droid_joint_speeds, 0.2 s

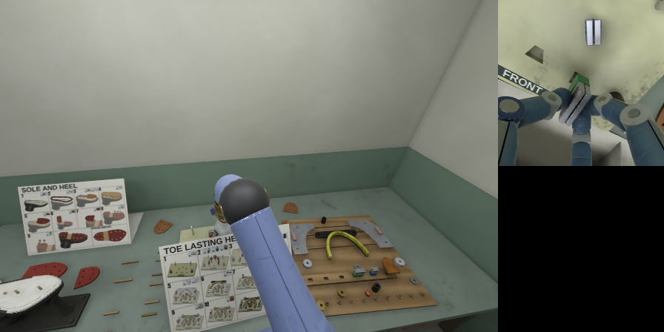R joints -24 46 -12 91 14 45 92, 553 141 77, -2 2 -100, 6 -100 -2, 6, tips 0 -19 146, 4 5 145, -6 4 144. Torso joints 585. Base. Camera 28 137 808, 82 -14 -56, -16 -99 0

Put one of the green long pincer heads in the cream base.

[-0.01, 0.03, 0.00, -0.01, 0.01, -0.02, 0.01, 0.99, 0.000, 0.000, 0.000, 0.000, 0.000, 0.000, 0.000, 0.000, 0.000, 0.000, 0.000, 0.000, 0.00]
